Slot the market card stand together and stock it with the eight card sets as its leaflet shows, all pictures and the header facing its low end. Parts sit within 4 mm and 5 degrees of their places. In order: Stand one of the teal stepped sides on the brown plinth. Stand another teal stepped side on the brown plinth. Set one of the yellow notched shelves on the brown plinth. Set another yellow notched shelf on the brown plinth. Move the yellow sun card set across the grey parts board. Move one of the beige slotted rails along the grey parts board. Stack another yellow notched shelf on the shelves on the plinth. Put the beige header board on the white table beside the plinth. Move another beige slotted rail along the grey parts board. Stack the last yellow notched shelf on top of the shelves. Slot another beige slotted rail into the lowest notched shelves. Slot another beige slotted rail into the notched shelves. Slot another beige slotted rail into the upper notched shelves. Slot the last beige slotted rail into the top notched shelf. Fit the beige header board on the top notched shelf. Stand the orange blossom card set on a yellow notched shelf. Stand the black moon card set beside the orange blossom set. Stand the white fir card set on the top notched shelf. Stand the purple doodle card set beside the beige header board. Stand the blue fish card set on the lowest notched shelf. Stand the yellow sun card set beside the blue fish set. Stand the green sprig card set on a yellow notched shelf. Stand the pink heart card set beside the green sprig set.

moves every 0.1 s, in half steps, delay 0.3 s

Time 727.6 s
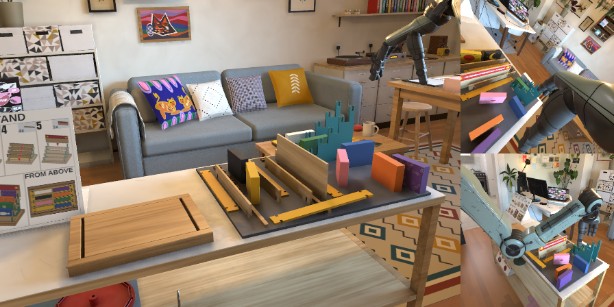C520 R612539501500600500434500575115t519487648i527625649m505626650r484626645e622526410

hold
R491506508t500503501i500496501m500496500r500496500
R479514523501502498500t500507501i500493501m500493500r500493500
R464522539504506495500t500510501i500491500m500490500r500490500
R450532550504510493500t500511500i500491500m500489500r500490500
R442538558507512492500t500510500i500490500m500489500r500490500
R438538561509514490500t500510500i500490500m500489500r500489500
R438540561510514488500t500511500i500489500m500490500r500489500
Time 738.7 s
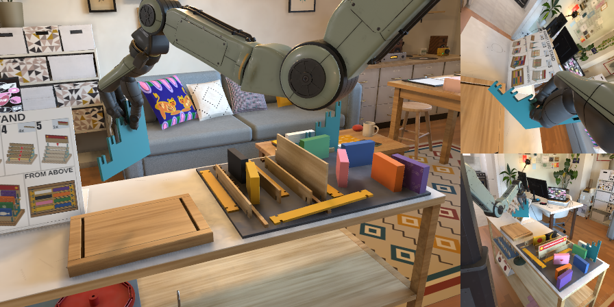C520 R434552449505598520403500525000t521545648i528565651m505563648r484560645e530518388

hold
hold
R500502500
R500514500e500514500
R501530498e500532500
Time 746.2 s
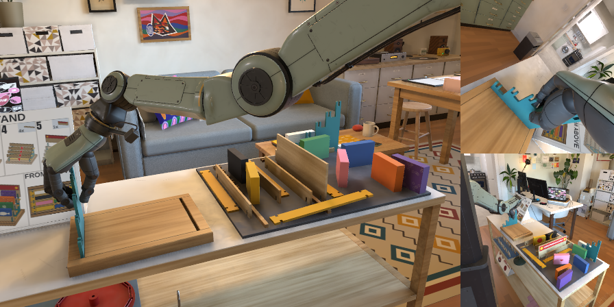C520 R408587426488598515414497449017t520537648i526574650m506572649r483569646e512521394

R500498500m499501500
R500482500
R500464500
R500446500
R501434498
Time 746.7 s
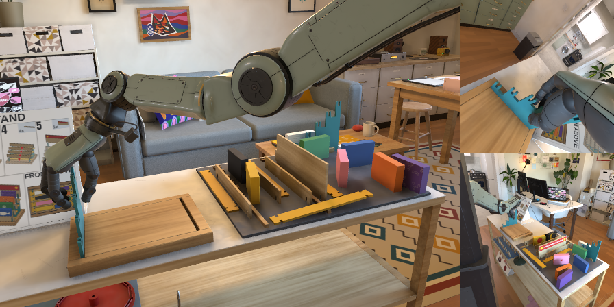C520 R408586426488598515414497449022t520535649i527577650m505577650r483577646e513522394

R501440498
R500456500
R500478500
hold
R500500500
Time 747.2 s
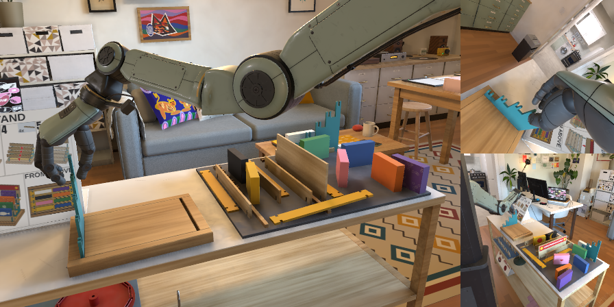C520 R408571426488598515414497449022t520535649i527577650m505577650r483577646e513522394

hold
R500496500t500499500i500501500m500501500r500502500
R500476500t500496500i500504500m500504500r500505500
R505452504
R529444523498506499500
R557450541498512499500
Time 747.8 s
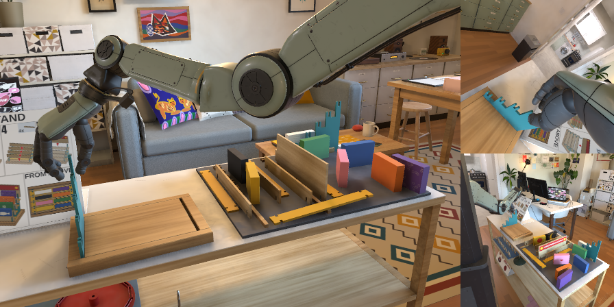C520 R408569426488598515414497449022t520535649i527577650m505577650r483577646e513522394

R576466555498514499500
R584480562497516497500
R587492565497518497500
R587498565497520497500
R587500565497522497500
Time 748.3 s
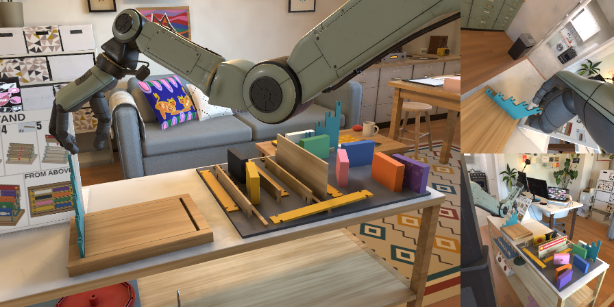C520 R421556436489598515410496457030t520531649i527581650m505581650r483582646e521528398

R587500565497522497500
R587502565497524497500
R585502564499524498500
R585504564499526498500
R587504565499526498500
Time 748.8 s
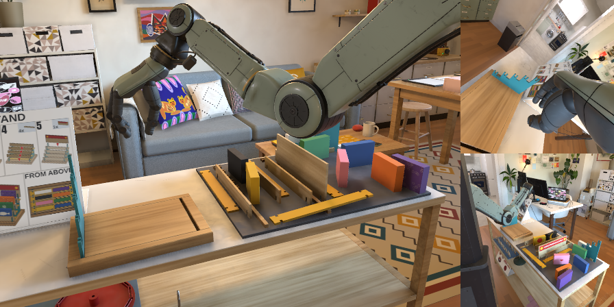C520 R446555454493599514403496477030t520531649i527581650m505581650r483582646e535535403

R587502565499526498500
R585502564499528496500
R586502562499528496500
R586500562499528498500
R585500564501530498500
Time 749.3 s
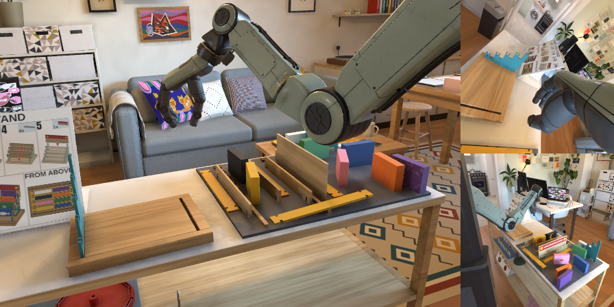C520 R470556472498599513400497502030t520531649i527581650m505581650r483582646e547540407

R585502564501530496500
R585502564501528496500
R584502564501528496500
R584502562501530496500
R586502562503528497500
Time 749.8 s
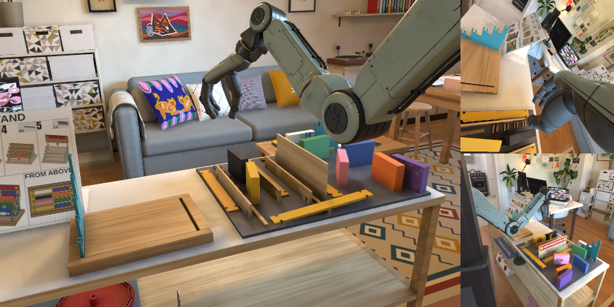C520 R495556490503599512405499530030t520531649i527581650m505581650r483582646e557540412

R585500564502528499500
R585500564502528499500
R585500564503526497500
R586502562503526497500
R586502562503526497500
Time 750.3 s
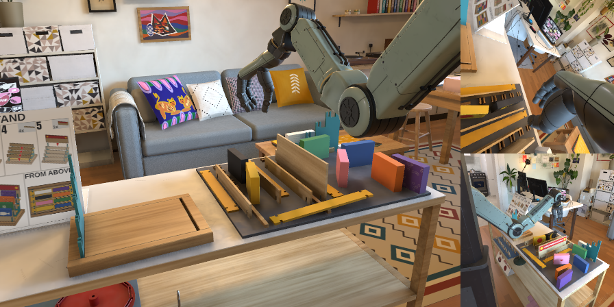C520 R519557508508599511417501555030t520531649i527581650m505581650r483582646e565539417

R585500564505524497500
R584500564505522497500
R584502562503522497500
R586506562503520497500
R586508562505518497500
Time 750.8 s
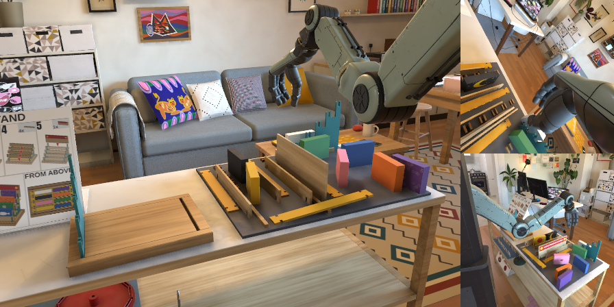C520 R543557527513599511432501574030t520531649i527581650m505581650r483582646e573533425

R582512561505518497500
R575520557504516499500
R560528544504512499500
R543534531504508499500
R522536519502504499500
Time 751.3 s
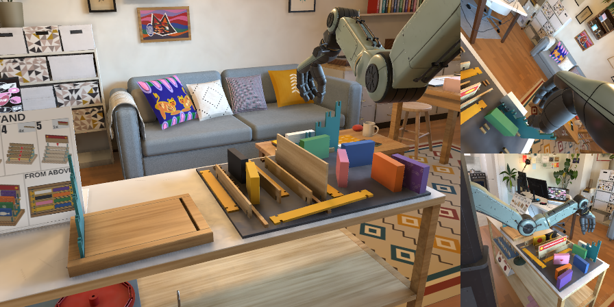C520 R567560544517598510447501585030t520531649i527581650m505581650r483582646e582524433

R507534506502502499500
R498522499
hold
R498500499
hold
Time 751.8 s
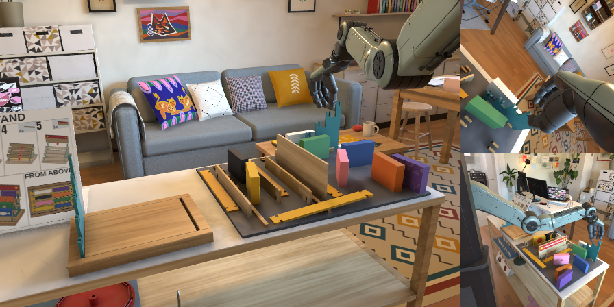C520 R576569550518598510452500588030t520531649i527581650m505581650r483582646e584522435

R500504500
R502518501
R504534499
R502542499
R501546498
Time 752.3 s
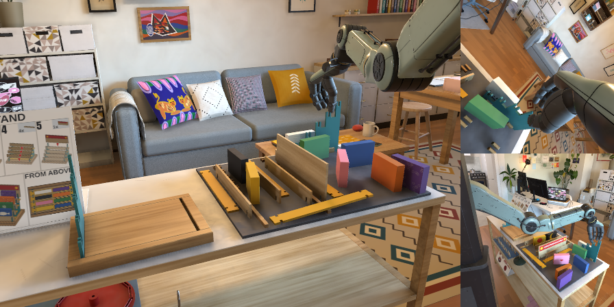C520 R576571550518598511452499588030t520531649i527581650m505581650r483582646e584523434

R500546500
R500544500
R500534500
R501524498
R500510500
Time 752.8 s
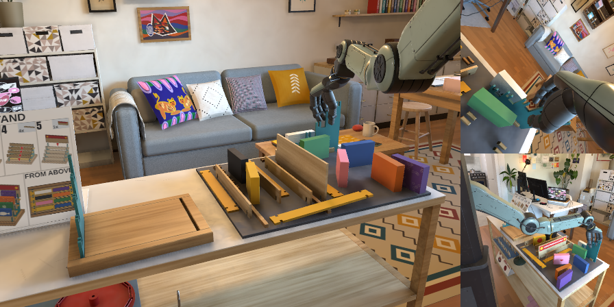C520 R576583550518598510452500588030t520531649i527581650m505581650r483582646e584523434

hold
R500498500
Rt500504500i500498500m500498500r500497500
Rt500507500i500495500m500495500r500494500
Ri500495500m500495500
